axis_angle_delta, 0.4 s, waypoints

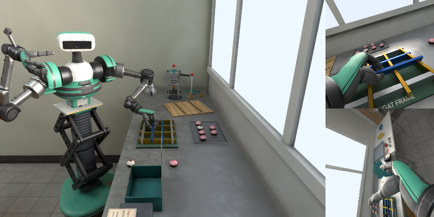R 426 -341 496, 68 73 -4, 66 -63 -40, 96, tips 15 -12 123, 21 106 124, 4 106 125, -13 107 122, -28 104 102. L 565 155 50, 51 -12 -85, -69 -65 -31, 3, tips 15 -38 124, 23 -56 125, 7 -56 125, -10 -43 56, -22 -42 51. Base. Camera 1518 -777 660, -64 69 -35, 73 68 0

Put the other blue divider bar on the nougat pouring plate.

right position: 0.0 0.0 0.0
left position: -0.2 -0.2 -0.3; rotation: -0.70 0.71 0.04 1.0; gripper: 0.0; thumb: 0.2 -1.4 -0.5; index: -0.1 0.6 -0.2; middle: -0.1 0.8 -0.4; ring: 0.0 0.0 0.0; little: 0.0 0.0 0.0
base: 0.0 0.0 0.0
